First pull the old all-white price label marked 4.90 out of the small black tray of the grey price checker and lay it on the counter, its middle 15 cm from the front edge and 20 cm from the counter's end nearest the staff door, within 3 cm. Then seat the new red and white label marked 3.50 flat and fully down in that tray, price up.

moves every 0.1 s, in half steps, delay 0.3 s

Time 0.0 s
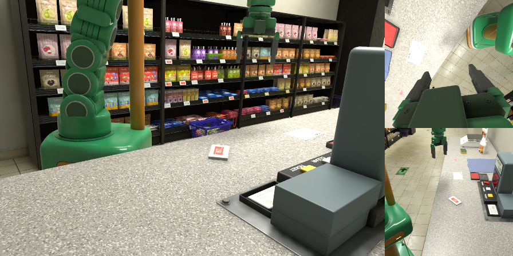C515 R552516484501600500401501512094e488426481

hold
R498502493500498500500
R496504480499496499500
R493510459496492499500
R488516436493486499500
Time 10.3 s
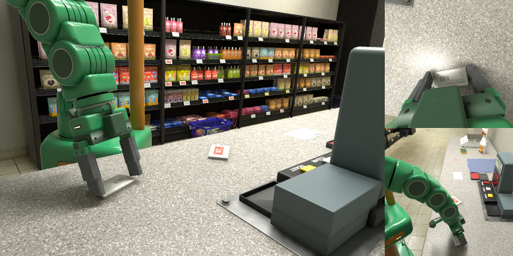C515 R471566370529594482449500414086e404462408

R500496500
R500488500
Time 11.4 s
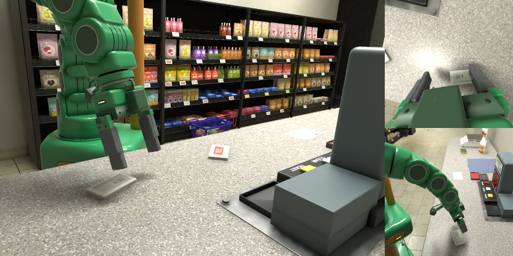C515 R481556380530594484455500411094e409456413

R572500572500484500500
R572500572501484499500
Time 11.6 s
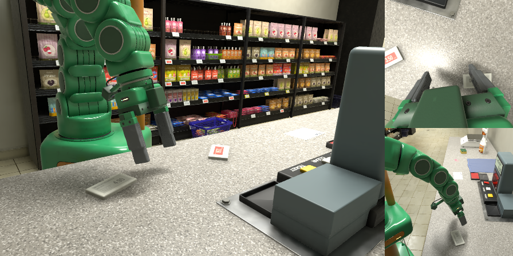C515 R489556387531594486460500408094e415455414

R574500574501484499500
R574500571501484499500e566498516
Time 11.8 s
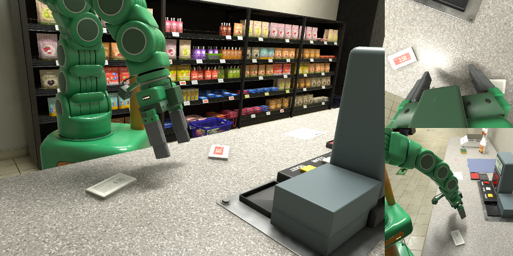C515 R497556395532594488466499406094e423453416

R566500564501486499500e559502515
R557502556501488499500e553500515
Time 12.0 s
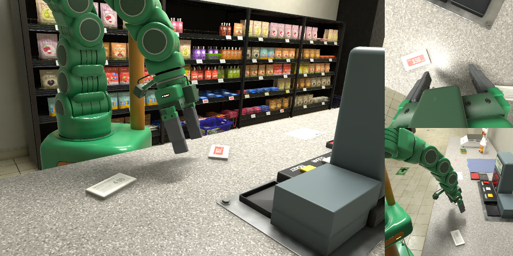C515 R505556403532594490471499404094e430452418

R541502541501492499500e538500512
R524500524500494500500e520502507
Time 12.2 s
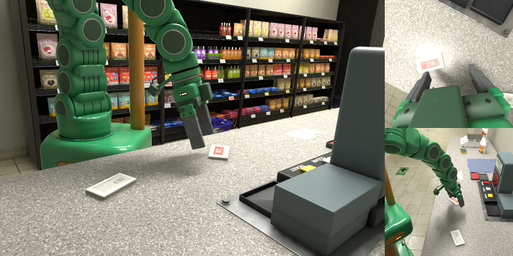C515 R514556411533594492477500403094e438451420

R509500511
hold
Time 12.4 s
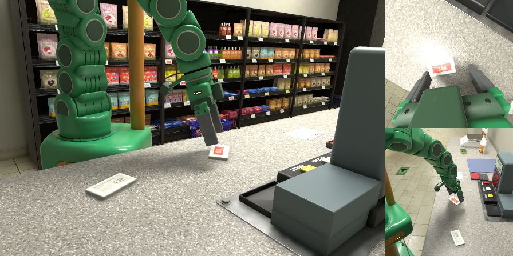C515 R520556417533594494481500402094e444451422

R500500500
hold
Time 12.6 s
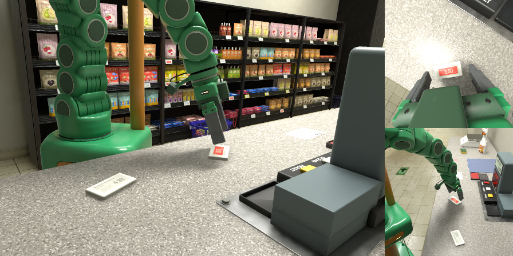C515 R523556420533594494483500401094e447451423

R501502499
R506508500
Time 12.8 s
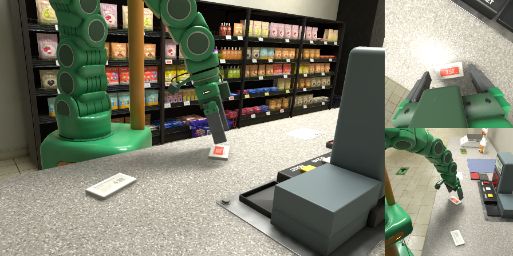C515 R523556420533594494484500401094e448451423

R510516501
R513524501500502500500
R511528499
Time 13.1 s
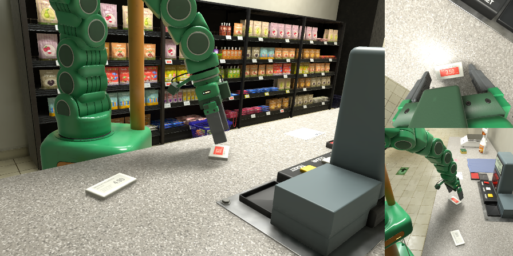C515 R523557420533594494484500401094e448451423

R508526499
R506520500
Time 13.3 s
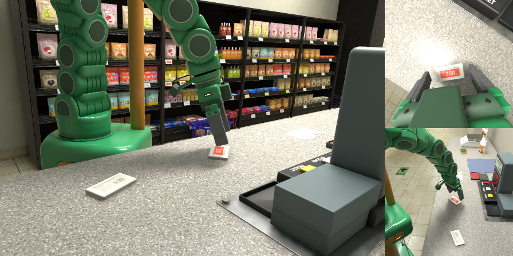C515 R525558420533594495484500401094e450452423

R503516500
R500514500
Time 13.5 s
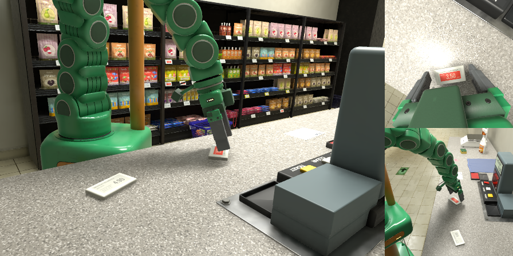C515 R526561420533594494483500401094e454453423

R499508501
hold
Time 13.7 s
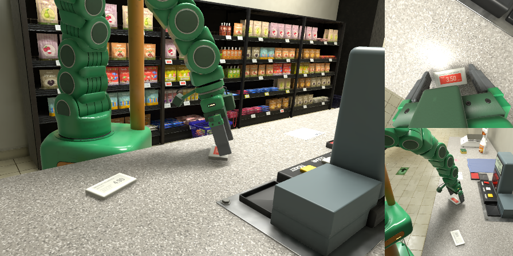C515 R527564420533594494483500401094e456453423

R501500501
R501500501500500500493
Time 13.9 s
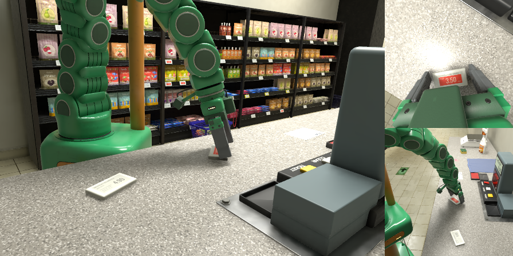C515 R527565420533594494483500401094e457454423

hold
R500500500
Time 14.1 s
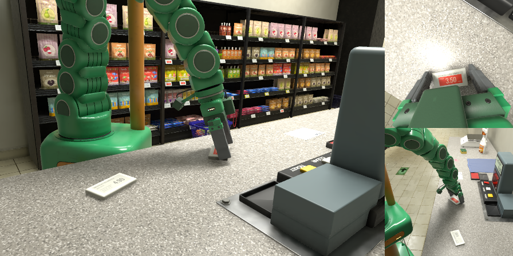C515 R527566420533594494483500401094e457454423

R500500500501500499493
hold
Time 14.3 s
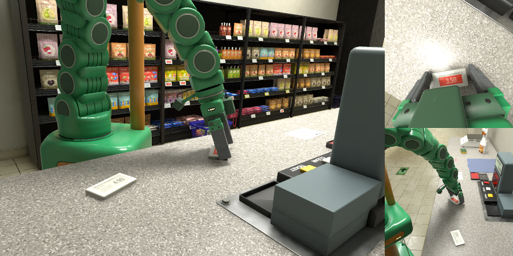C515 R527566420533594494483500401092e457454423

R500500500500500500493
hold
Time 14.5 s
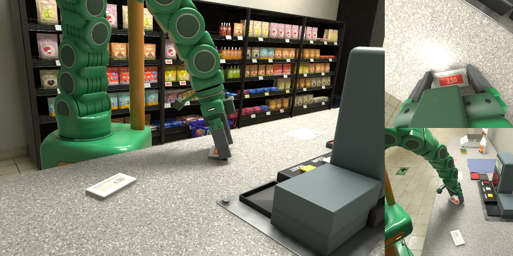C515 R527566420533594494483500401087e457454423

hold
R500488500
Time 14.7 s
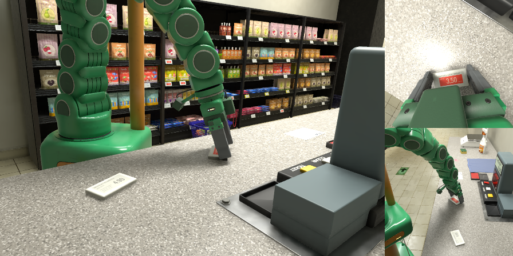C515 R527566420534594494483500401086e457454423

R501472499
R503456487500502500500
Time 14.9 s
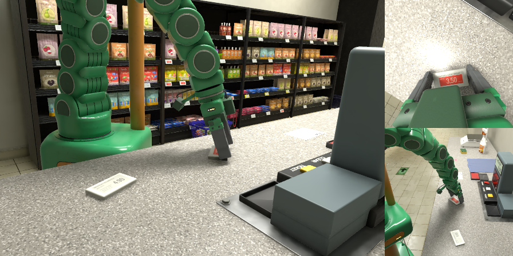C515 R527566420534594494483500401086e457454423

R507448474500508500500
R512462460499520499500e494486498
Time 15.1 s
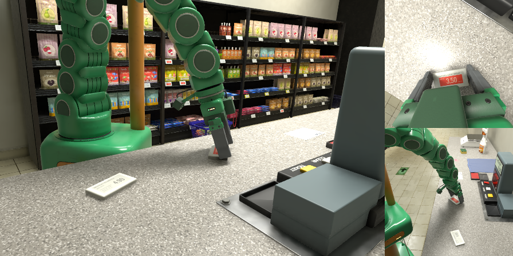C515 R527565420534594494483500401086e456454423

R514484448497530500500
R515498441499536501500
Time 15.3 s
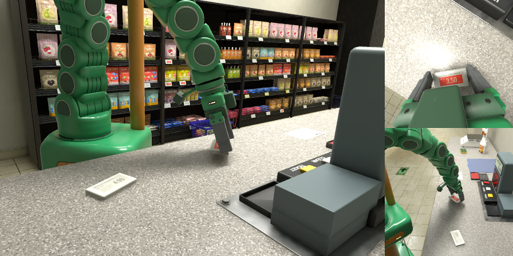C515 R527561419533594494482500402086e454452423

R516500434500536500500
R519498431499536499500
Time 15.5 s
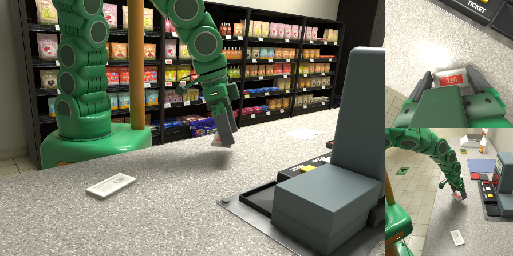C515 R528556415534594492476501403086e452451422

R520500429497536500500
R517502432497536500500
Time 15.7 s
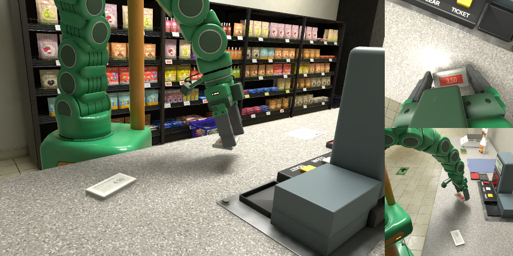C515 R530556409531594488463500407086e456450422

R517500435499536499500e541502493
R516498440499538499500e539504495
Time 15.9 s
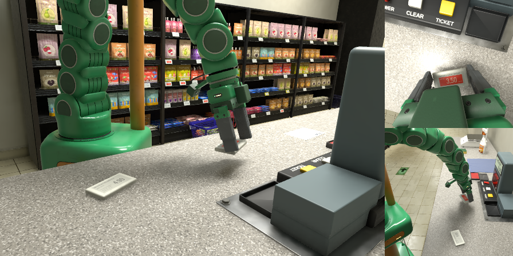C515 R532555401530594484451501413086e459450421

R515502444497534500500
R519504431497524500500
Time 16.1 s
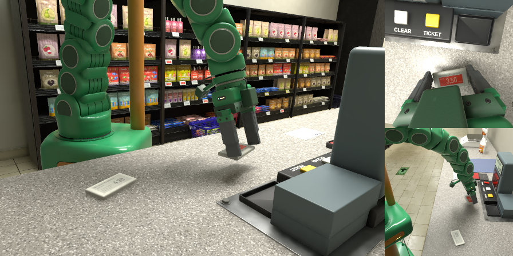C515 R533556394527594480440500420086e464450420

R526504416499514499500
R529506413
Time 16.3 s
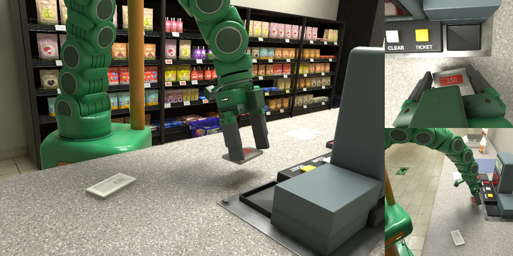C515 R535556387524594477429501429086e468450419

R528508418
R520506438497500500500
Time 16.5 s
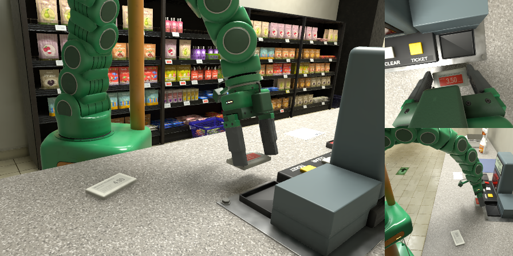C515 R537556380522594474423500436086e472452417

R513502461
R506502481
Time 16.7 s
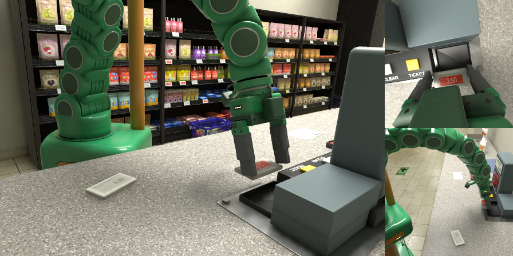C515 R540557370521594474421501438086e475455412

hold
hold
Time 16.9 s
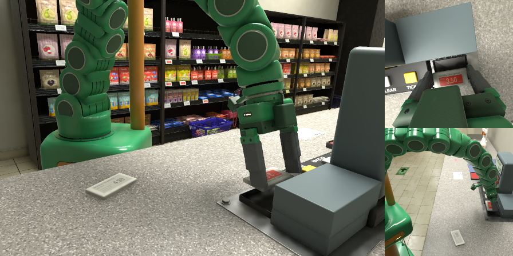C515 R542557363521594474421501438086e477458408

hold
R503506497
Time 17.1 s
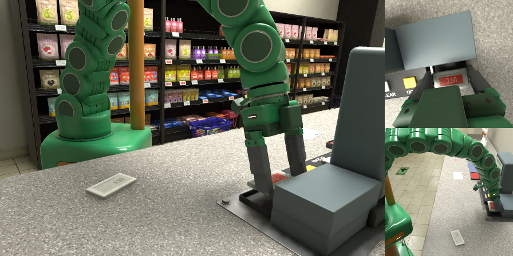C515 R543557361521594473421500438086e478459408

R504514496
R503516497
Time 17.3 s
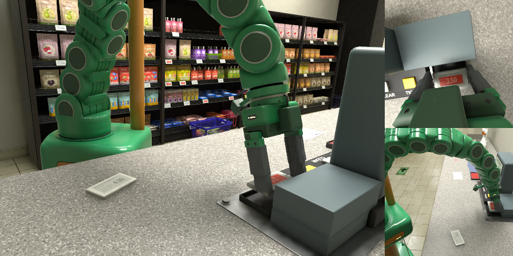C515 R543558361521594473421500438086e478459408

R503514497
R501514499
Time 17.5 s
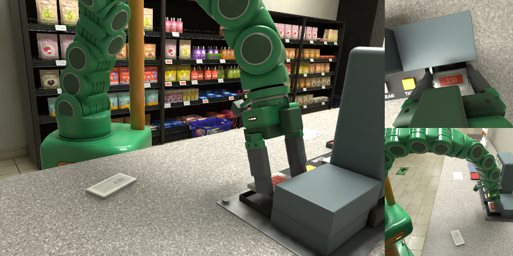C515 R543559360521594473421500438086e479460408

R500512500
R500510500
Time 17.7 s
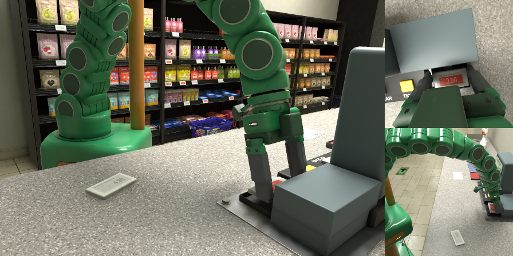C515 R544561360521594473421500438086e480461407

R501508499
hold
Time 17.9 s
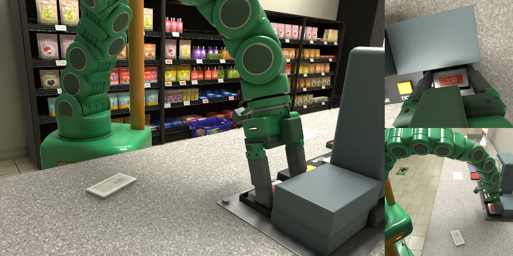C515 R544562360521594473421500438086e480462407

hold
R500500500
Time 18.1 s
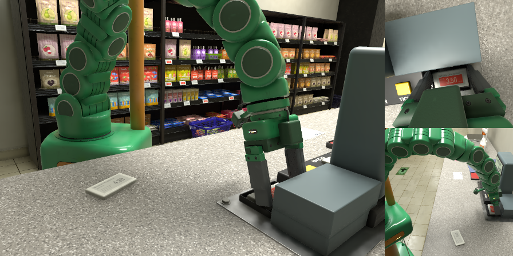C515 R544564360521594473421500438086e480463406

hold
hold
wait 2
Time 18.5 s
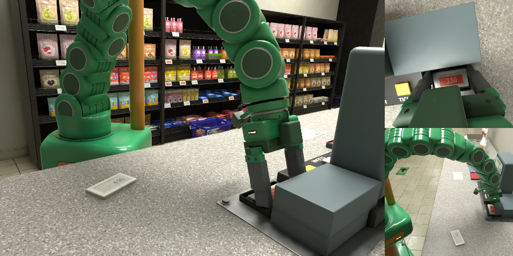C515 R544564360521594473421500438086e480463406

hold
hold
hold
R500500500500500500510
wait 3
R504498504
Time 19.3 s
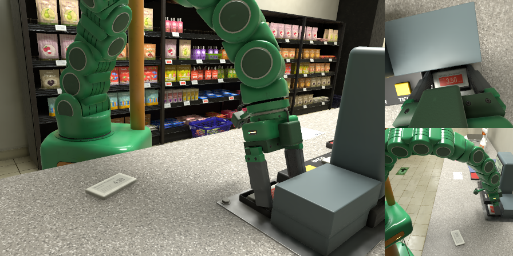C515 R544564360521594473421500438086e480463406

R504488504
R501474508
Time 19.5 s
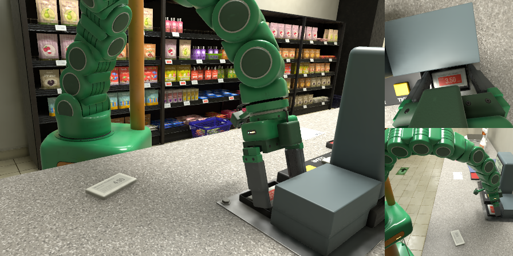C515 R543564359521594473421499438093e480463406

R487450523
R474438536
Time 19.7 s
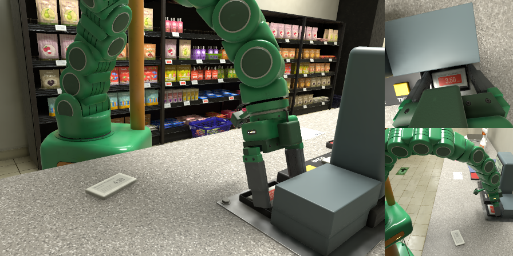C515 R543563359520594473421499438093e480463406

R462438546
R458450551
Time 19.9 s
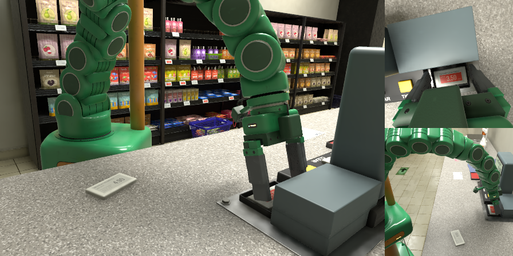C515 R543560361521594473421500438094e480461407

R467464540
R480480522
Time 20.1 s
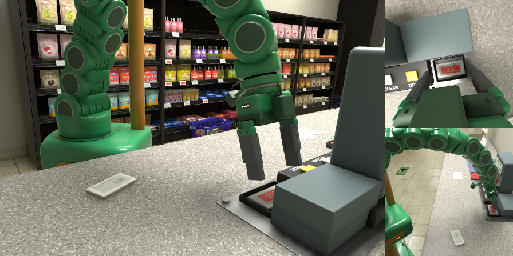C515 R540552365521594472421500438094e476455410

R489492512
hold
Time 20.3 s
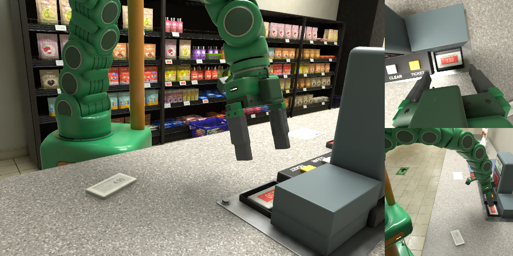C515 R536547371522594472421500438094e470450414

hold
hold
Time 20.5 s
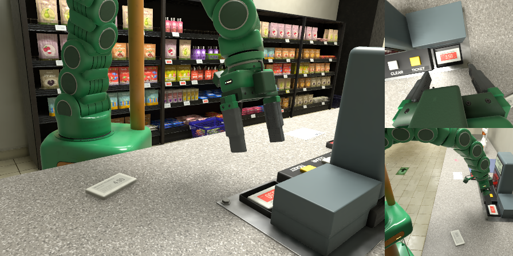C515 R534545372521594473421500438094e468447416

hold
hold
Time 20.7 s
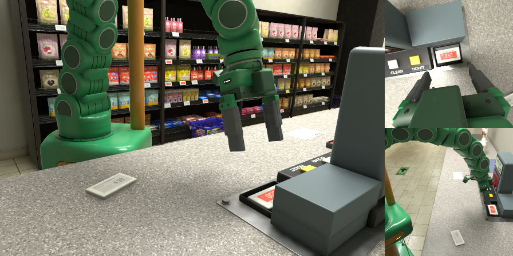C515 R534545373521594473421500438094e467447416

hold
hold
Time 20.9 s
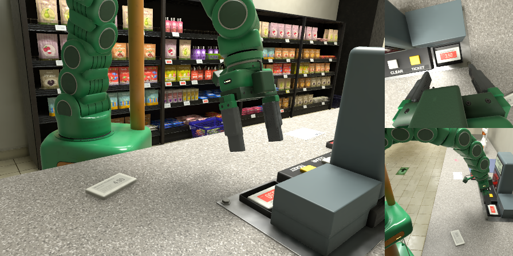C515 R534545373521594473421500438094e467447416

hold
hold
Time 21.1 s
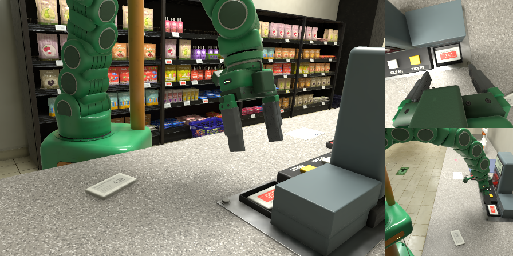C515 R534545373521594473421500438094e467447416

hold
hold
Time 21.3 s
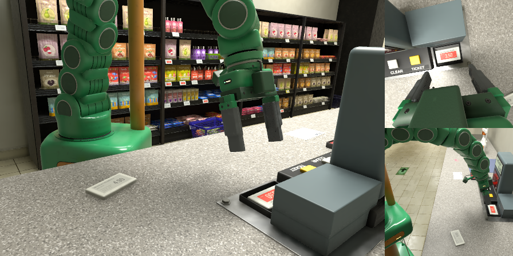C515 R534545373521594473421500438094e467447416

hold
hold
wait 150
done
